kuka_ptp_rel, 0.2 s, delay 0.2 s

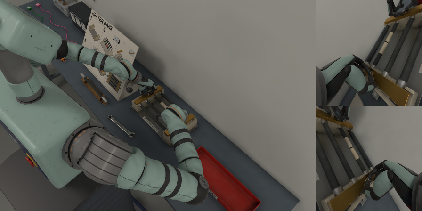R joints 30 39 -51 105 41 -78 73, 452 -143 57, 0 -1 -100, 98 19 0, 2, tips 15 29 89, 16 49 90, 5 36 60. L joints 51 41 -72 92 50 -54 60, 487 89 58, 0 0 -100, -87 50 0, 3, tips 14 -28 89, 15 -50 91, 6 -37 59. Torso joints 393. Base. Camera -108 -540 1011, 46 44 -77, 68 -74 -1

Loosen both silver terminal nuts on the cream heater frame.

R: PTP_REL {A1 7.03, A2 3.94, A3 -6.83, A4 -5.04, A5 17.83, A6 12.87, A7 -29.58}
R: GRIP(0.0)
R: SET_thumb({thumb_x 0.2, thumb_y 1.1, thumb_z -0.2})
R: SET_middle({middle_x 0.0, middle_y 0.0, middle_z -1.3})
L: PTP_REL {A1 -2.30, A2 -5.28, A3 3.26, A4 -0.71, A5 -1.52, A6 -16.91, A7 19.95}
L: GRIP(0.0)
L: SET_thumb({thumb_x 0.6, thumb_y -1.1, thumb_z 0.0})
L: SET_index({index_x 0.0, index_y 1.2, index_z -0.5})
L: SET_middle({middle_x 0.0, middle_y 0.0, middle_z -1.4})
